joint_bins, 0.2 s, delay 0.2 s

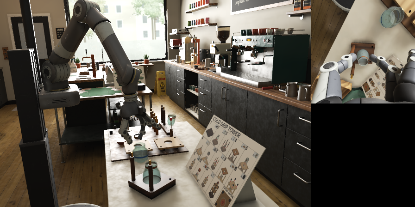R joints 47 38 -12 105 5 45 -107, 370 -445 995, 5 2 -100, 90 44 5, 37, tips 0 -31 176, 30 124 158, 0 29 178, -30 124 158. Torso joints 885. Base. Camera 119 -1527 1427, 30 92 -25, 95 -32 -4

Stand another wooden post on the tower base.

109 121 129 138 128 123 148 62 128 128 128 128 128 128 128 128 128 128 128 128 128 128 128 128
